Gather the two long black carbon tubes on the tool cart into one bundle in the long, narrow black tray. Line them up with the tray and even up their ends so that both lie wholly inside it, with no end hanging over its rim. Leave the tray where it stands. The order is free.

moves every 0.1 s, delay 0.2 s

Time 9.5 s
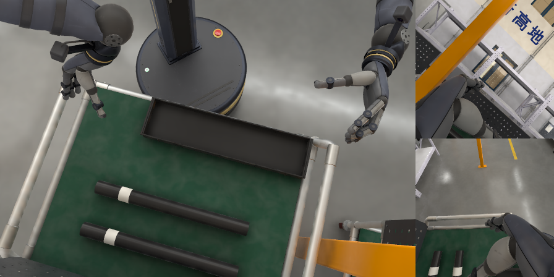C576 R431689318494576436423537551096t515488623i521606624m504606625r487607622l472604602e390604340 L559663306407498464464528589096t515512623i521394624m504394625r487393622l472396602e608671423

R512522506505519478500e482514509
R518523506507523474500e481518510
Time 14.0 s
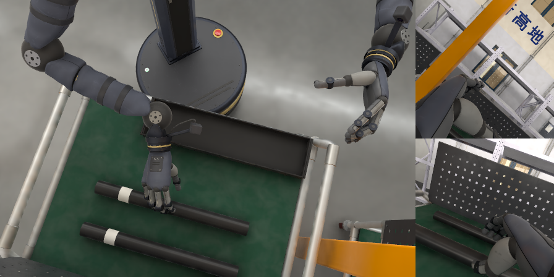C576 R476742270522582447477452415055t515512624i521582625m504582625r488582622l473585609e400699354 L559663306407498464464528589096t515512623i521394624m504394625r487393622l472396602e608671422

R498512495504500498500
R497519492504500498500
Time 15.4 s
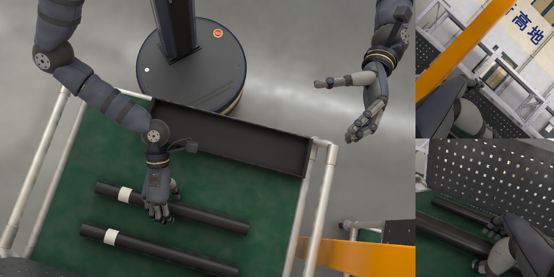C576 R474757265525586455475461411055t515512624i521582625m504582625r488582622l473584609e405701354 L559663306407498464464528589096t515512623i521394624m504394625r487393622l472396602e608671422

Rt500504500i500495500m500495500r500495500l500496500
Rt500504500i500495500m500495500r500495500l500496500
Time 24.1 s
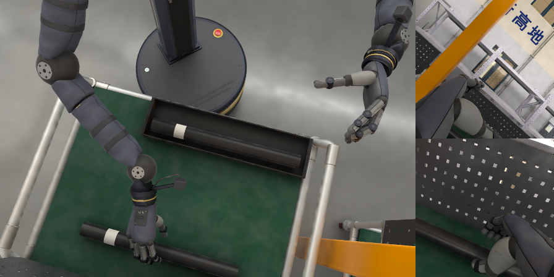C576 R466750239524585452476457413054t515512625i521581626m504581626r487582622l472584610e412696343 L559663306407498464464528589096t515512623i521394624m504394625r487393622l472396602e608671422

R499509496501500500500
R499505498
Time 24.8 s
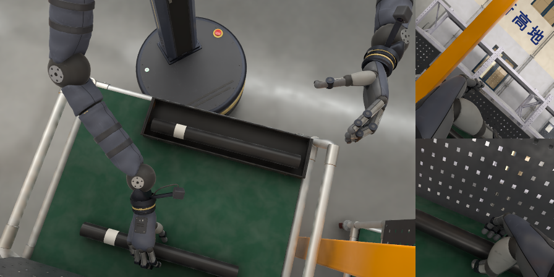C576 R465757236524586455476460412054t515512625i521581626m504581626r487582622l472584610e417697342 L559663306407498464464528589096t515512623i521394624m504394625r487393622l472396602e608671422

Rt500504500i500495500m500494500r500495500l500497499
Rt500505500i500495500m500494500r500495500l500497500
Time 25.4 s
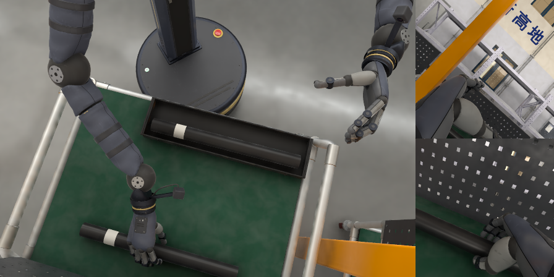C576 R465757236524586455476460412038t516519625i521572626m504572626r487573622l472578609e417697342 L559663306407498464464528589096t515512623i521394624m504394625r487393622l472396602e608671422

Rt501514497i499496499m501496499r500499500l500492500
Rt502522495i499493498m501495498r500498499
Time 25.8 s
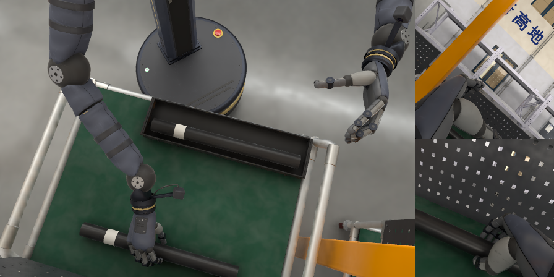C576 R465757236524586455476460412036t515519625i521570626m504570626r487570622l472569609e417697342 L559663306407498464464528589096t515512623i521394624m504394625r487393622l472396602e608671422

R500494501
R501488502r500497499
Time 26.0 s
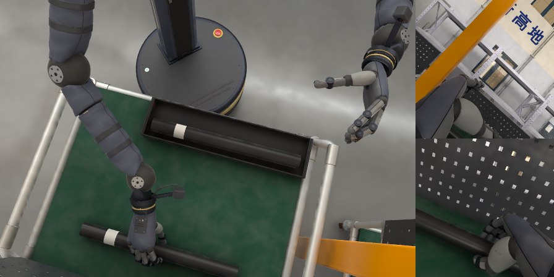C576 R465757236524586455476460411034t516521624i521570625m504570625r487570622l472569609e417697342 L559663306407498464464528589096t515512623i521394624m504394625r487393622l472396602e608671422

R502479504e487492498
R504472507499500500500e483490499
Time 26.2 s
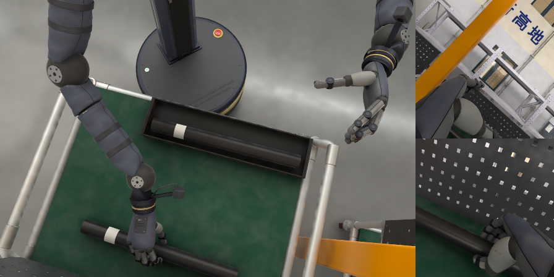C576 R465756236524586455476460411034t516521624i521570625m503570625r488569622l472568610e417697342 L559663306407498464464528589096t515512623i521394624m504394625r487393622l472396602e608671422

R509467516498500500500e480492502
R515468526498500501500
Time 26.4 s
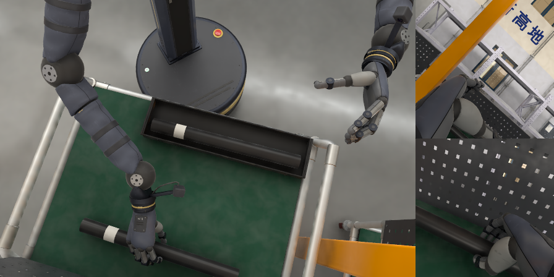C576 R466751237524586455476460412034t516521624i521570625m503570625r487569622l472568610e414696342 L559663306407498464464528589096t515512623i521394624m504394625r487393622l472396602e608671422

R520477535
R525487541498499500500
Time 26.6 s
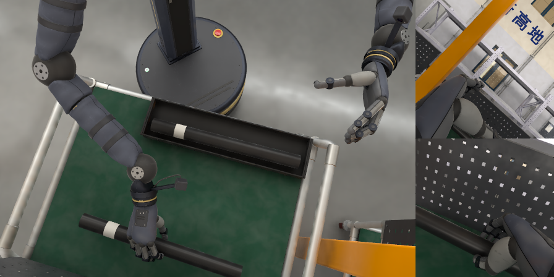C576 R468744241524585453476459412034t516521624i521570625m503570625r487569622l472568610e410694342 L559663306407498464464528589096t515512623i521394624m504394625r487393622l472396602e608671422

R527495545498499500500
R528498546498499501500e501512513
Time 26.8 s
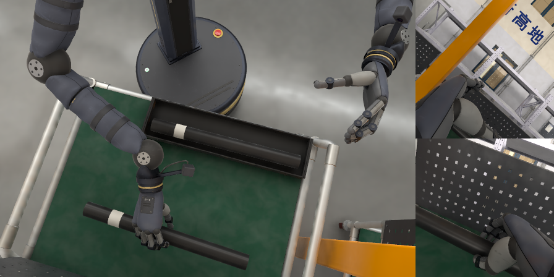C576 R473740249523585452476458413034t516521624i521570625m503570625r487569622l472568610e407694344 L559663306407498464464528589096t515512623i521394624m504394625r487393622l472396602e608671422

R527500546e504512512
R528500546498500500500e508514513
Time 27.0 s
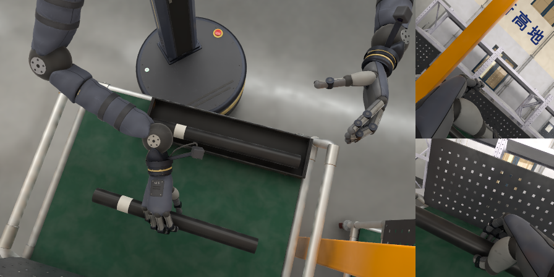C576 R478739259523584451477456413034t516521624i521570625m503570625r487569622l472568610e406697347 L559663306407498464464528589096t515512623i521394624m504394625r487393622l472396602e608671422

R528500546498500500500t499520495l501498500
R528500546498499501500
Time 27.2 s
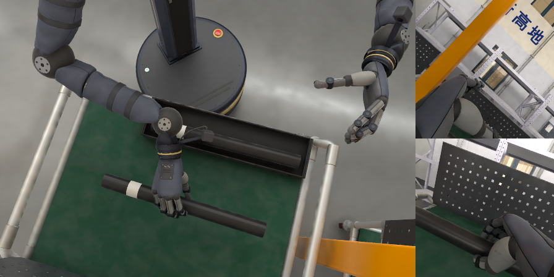C576 R484739268523584450477455414034t516521624i521570625m503570625r487569622l472568610e407699350 L559663306407498464464528589096t515512623i521394624m504394625r487393622l472396602e608671422

R527500546
R527500546498499501500e516515515
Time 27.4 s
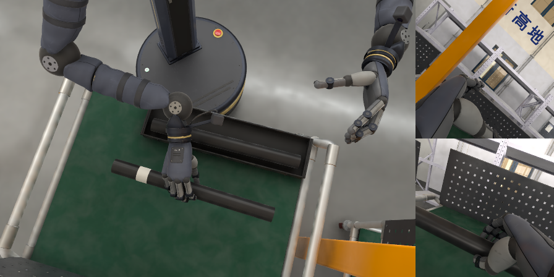C576 R490739278523583449477454414034t516521624i521570625m503570625r487569622l472568610e409703353 L559663306407498464464528589096t515512623i521394624m504394625r487393622l472396602e608671422

R527500546e518515515
R527501546498500500500e520515516
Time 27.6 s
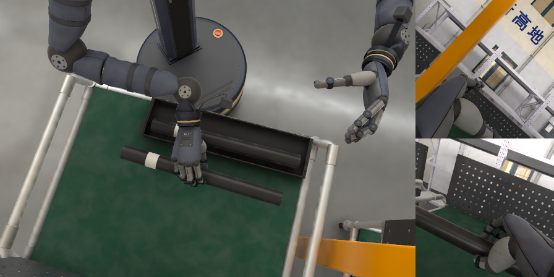C576 R496739288522583448478453415034t516521624i521570625m503570625r487569621l472568610e412706357 L559663306407498464464528589096t515512623i521394624m504394625r487393622l472396602e608671422

R527502545
R526504543499499501500
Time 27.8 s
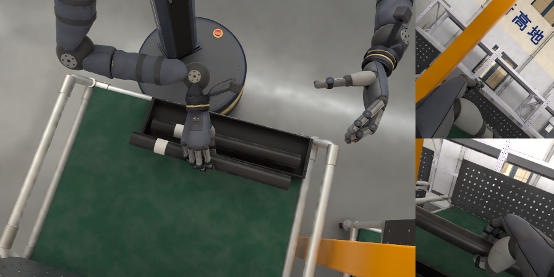C576 R502739298522582447479451415034t516521624i521570625m503570625r487569621l473568610e416710360 L559663306407498464464528589096t515512623i521394624m504394625r487393622l472396602e608671422

R522505537499499501500t498520496i500490498
R518506530
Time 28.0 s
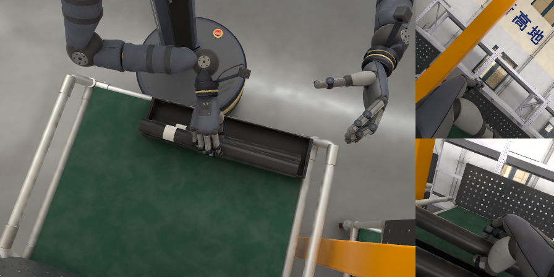C576 R507740307522581446478450416034t516521624i521570625m503570625r487569621l473568610e420713364 L559663306407498464464528589096t515512623i521394624m504394625r487393622l472396602e608671422

R513505522499500500500
R508504515
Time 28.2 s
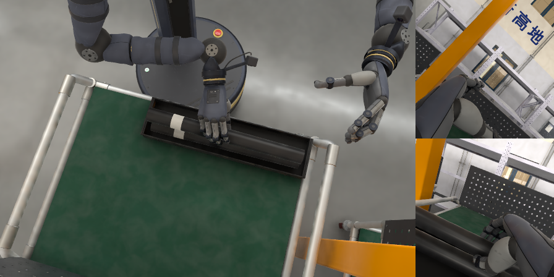C576 R512741315522581445479449416034t516520625i521569625m503570625r487569621l473568610e425716368 L559663306407498464464528589096t515512623i521394624m504394625r487393622l472396602e608671422

R504502508e503500500
Re501499497
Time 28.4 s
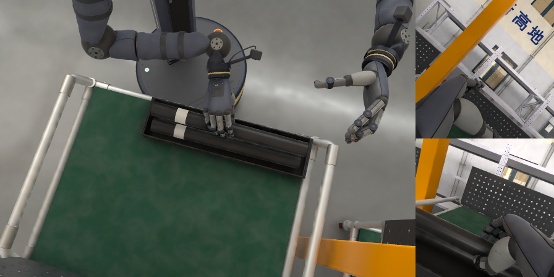C576 R514742319522581445479449417034t516520625i521569626m503570625r487569621l473568610e428717371 L559663306407498464464528589096t515512623i521394624m504394625r487393622l472396602e608671422

hold
hold
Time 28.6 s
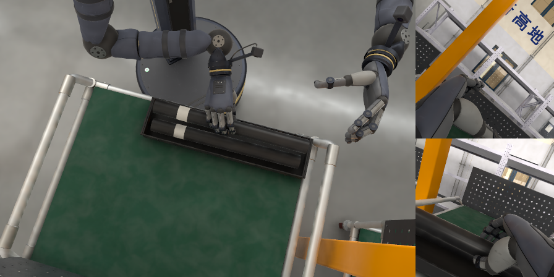C576 R515742320522581445479449417034t516520625i521569626m503570625r487569621l473568610e429717371 L559663306407498464464528589096t515512623i521394624m504394625r487393622l472396602e608671423

R499505501500499500500
R499511501
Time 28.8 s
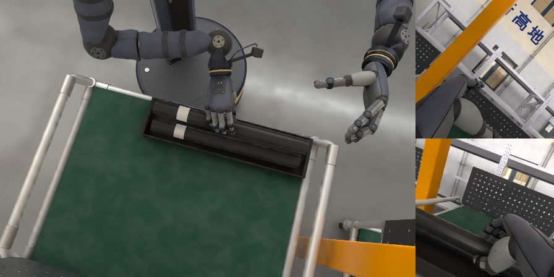C576 R515742320522581445479449417034t516520625i521569626m503570625r487569621l473568610e429717371 L559663306407498464464528589096t515512623i521394624m504394625r487393622l472396602e608671423

R499514501499499501500
R499513500
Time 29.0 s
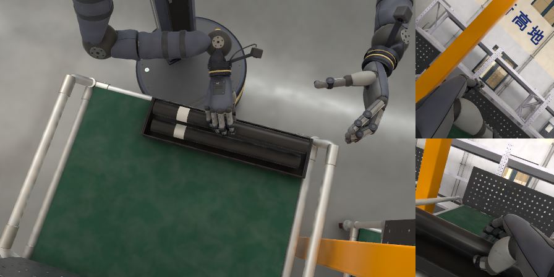C576 R515744320522581445480449417034t516520625i521569626m503570625r487569621l473568610e428717371 L559663306407498464464528589096t515512623i521394624m504394625r487393622l472396602e608671423

R498512499
R498510498499500500500
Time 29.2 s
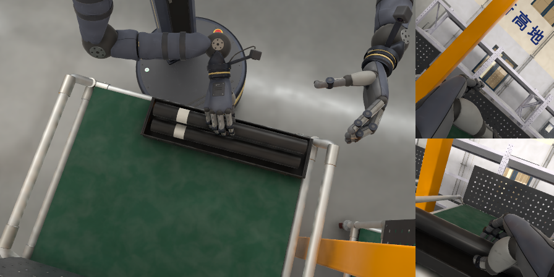C576 R515747320522580445481448417034t516520625i521569626m503570625r487569621l473568610e428717372 L559663306407498464464528589096t515512623i521394624m504394625r487393622l472396602e608671423

R498507496
R498505494
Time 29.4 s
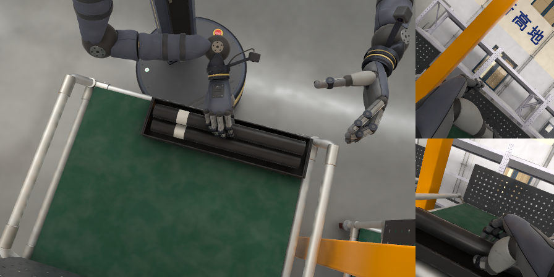C576 R514750320522580444481448417034t516520625i521569626m503570625r487569621l473568610e428717372 L559663306407498464464528589096t515512623i521394624m504394625r487393622l472396602e608671423

R498503493
R499502495t498521495i500491498m501495499
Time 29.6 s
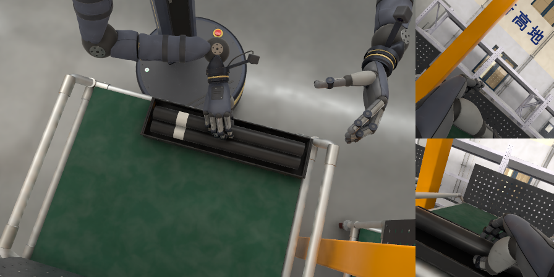C576 R514751319522580444481447417034t516520625i521569626m503570625r487569621l473568610e428717372 L559663306407498464464528589096t515512623i521394624m504394625r487393622l472396602e608671423

R499500497
hold
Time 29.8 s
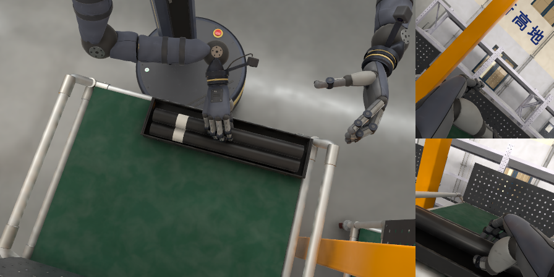C576 R514752317522580444481447417034t516520625i521569626m503570625r487569621l473568610e428717372 L559663306407498464464528589096t515512623i521394624m504394625r487393622l472396602e608671423

hold
hold
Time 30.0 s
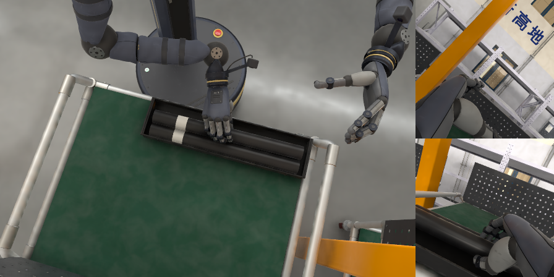C576 R513752317522580444481447417034t515520625i521569626m504570626r487569621l473568610e428717371 L559663306407498464464528589096t515512623i521394624m504394625r487393622l472396602e608671423

R500500501t499516496i500494498m500497499r500499500
Rt499505499i500498499m500499499l500499500
Rt500499500i500501500m500501500r500501500l500501500
Rt500498500i500502500m500502500r500502500l500503500
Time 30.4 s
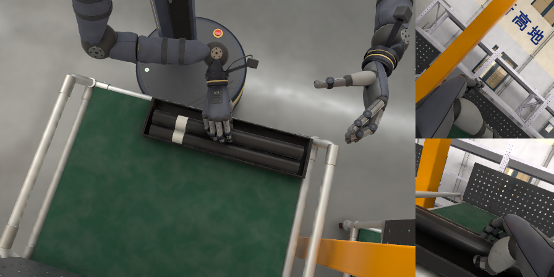C576 R513752317522580444481447417034t515520625i521569625m504570626r487569622l473568610e427717371 L559663306407498464464528589096t515512623i521394624m504394625r487393622l472396602e608671422

Rt500497500i500504500m500504500r500504500l500504500
Rt500496500i500505500m500505500r500505500l500505500
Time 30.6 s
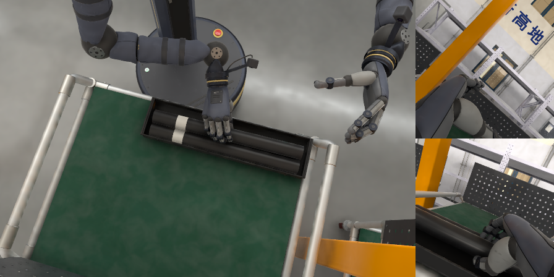C576 R513752317522580444481447417036t515518625i522569625m504570625r487569622l472568610e428717371 L559663306407498464464528589096t515512623i521394624m504394625r487393622l472396602e608671422

Rt500497500i500506500m500505500r500506500l500509500
Rt500499500
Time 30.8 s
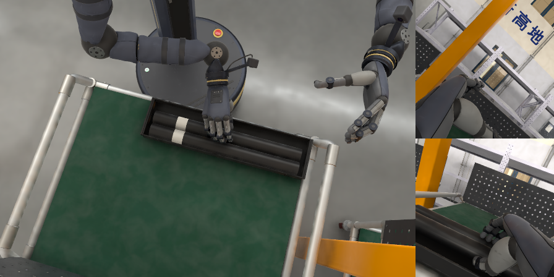C576 R513752317522580444481447417039t515517625i522571625m504572626r487571622l473570610e428717371 L559663306407498464464528589096t515512623i521394624m504394625r487393622l472396602e608671423

Rt500501500
hold
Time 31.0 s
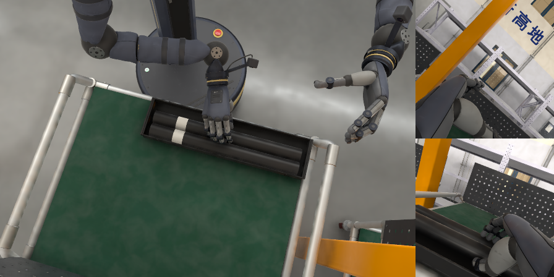C576 R513752317522580444481447417045t515515625i522575625m504575626r487575622l473575610e428717371 L559663306407498464464528589096t515512623i521394624m504394625r487393622l472396602e608671423

hold
Rt500501500
hold
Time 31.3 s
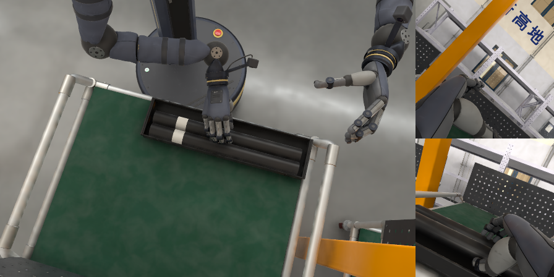C576 R513752317522580444481447417046t515516625i522577625m504577626r487577622l473579610e428717371 L559663306407498464464528589096t515512623i521394624m504394625r487393622l472396602e608671423

hold
R500492500t500492500i499508500m500508500r500508500l500508499
R500483500t500484500i499516500m500516500r500516500l500515498
R500473500t500477499i500523500m500521500r500521500l500520495e498497493
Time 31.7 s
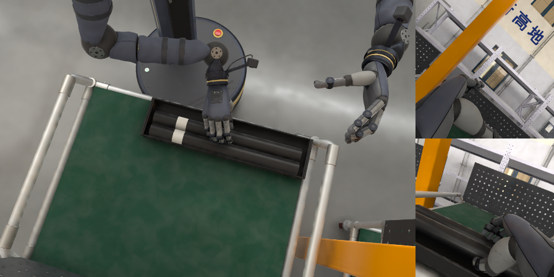C576 R513752317522580444481447417046t515516625i522577625m504577626r487578622l473580610e428717371 L559663306407498464464528589096t515512623i521394624m504394625r487393622l472396602e608671422

R500466500t500479498i500521499m500522500r500522500l500516493
R500458500l500508496
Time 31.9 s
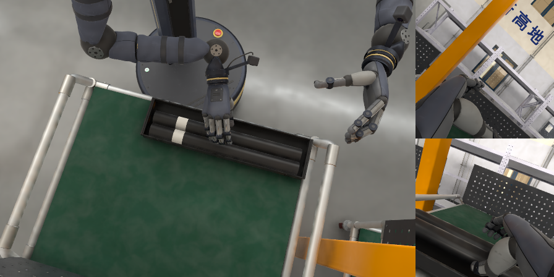C576 R513747317522580444481447417068t515505625i521589626m504588626r487589622l472592608e427717371 L559663306407498464464528589096t515512623i521394624m504394625r487393622l472396602e608671422

R500453500m500507499l499506497
R500456500e505497490
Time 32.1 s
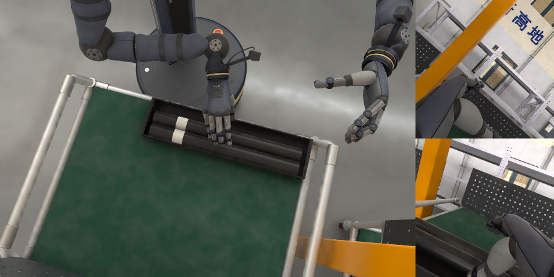C576 R513740317522580444481447417096t515491624i521604625m504603626r487604622l473599605e427716369 L559663306407498464464528589096t515512623i521394624m504394625r487393622l472396602e608671423

R500464500
R500474499
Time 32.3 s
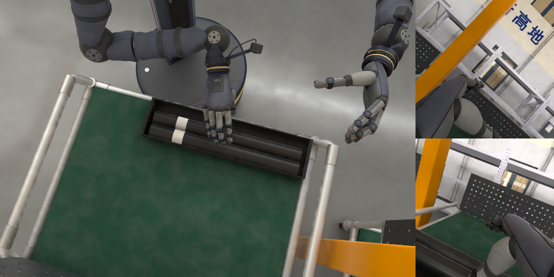C576 R513729317522580444481447417096t515488623i521604625m504606625r487607622l472603603e427716368 L559663306407498464464528589096t515512623i521394624m504394625r487393622l472396602e608671422

R500481499
R500490500
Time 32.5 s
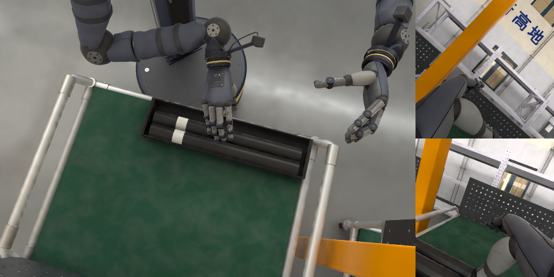C576 R513722317522580444481447417096t515488623i521604625m504606625r487607622l472604602e428715366 L559663306407498464464528589096t515512623i521394624m504394625r487393622l472396602e608671422

R500496501
hold
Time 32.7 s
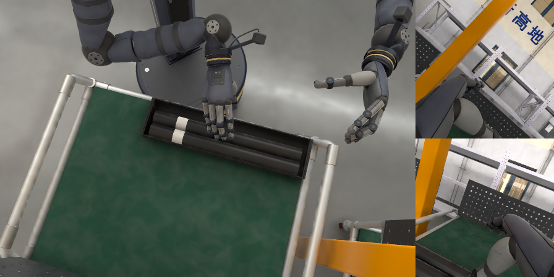C576 R513719317522580444481447417096t515488623i521604625m504606625r487607622l472604602e429715365 L559663306407498464464528589096t515512623i521394624m504394625r487393622l472396602e608671422

hold
hold
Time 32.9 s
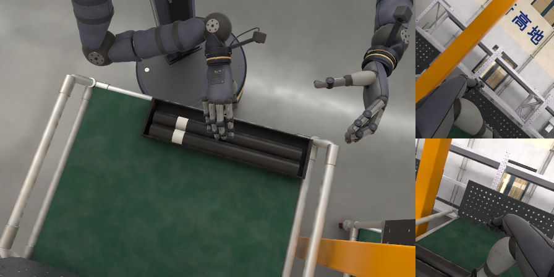C576 R513718317522580444481447417096t515488623i521604625m504606625r487607622l472604602e429715365 L559663306407498464464528589096t515512623i521394624m504394625r487393622l472396602e608671422

hold
hold
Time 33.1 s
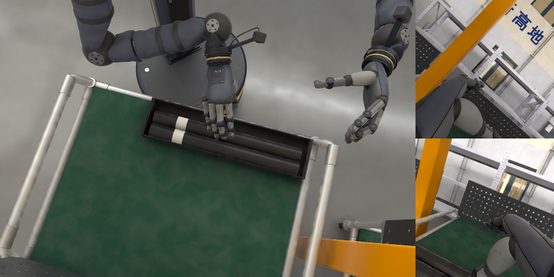C576 R513718317522580444481447417096t515488623i521604625m504606625r487607622l472604602e429715365 L559663306407498464464528589096t515512623i521394624m504394625r487393622l472396602e608671422

hold
hold
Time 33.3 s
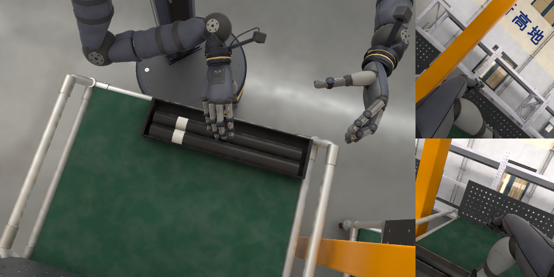C576 R513718317522580444481447417096t515488623i521604625m504606625r487607622l472604602e429715365 L559663306407498464464528589096t515512623i521394624m504394625r487393622l472396602e608671422

hold
hold
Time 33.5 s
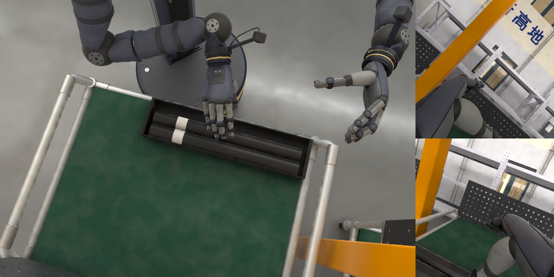C576 R513718317522580444481447417096t515488623i521604625m504606625r487607622l472604602e429715365 L559663306407498464464528589096t515512623i521394624m504394625r487393622l472396602e608671422

hold
hold
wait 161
done
